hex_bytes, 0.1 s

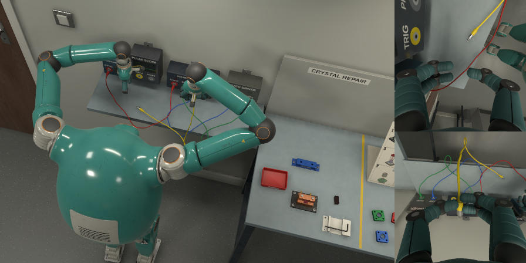R 71 1355 997, 3 96 27, -99 0 11, 3, tips 0 -11 128, 12 7 130, -12 9 131. L -222 1521 1166, -1 100 1, 1 1 -100, 23, tips 0 20 130, 12 -19 131, -12 -19 131. Base. Camera 1650, 5 85 53, 100 -6 0

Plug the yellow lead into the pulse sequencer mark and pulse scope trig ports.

81A7557EB8247F088CFFF800800800800800800800800800800800800800800800D1F800800800800800800800800800800800800
